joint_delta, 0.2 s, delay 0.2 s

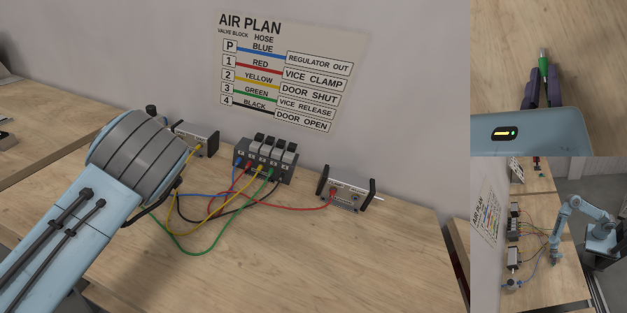R joints -10 56 40 105 -119 -20 -121, 434 449 20, -17 74 -65, 97 24 1, 13. Torso joints 480. Base. Camera 326 -166 571, 56 57 -60, 76 -65 8

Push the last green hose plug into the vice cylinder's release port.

R534397495534506535542487 B500500500
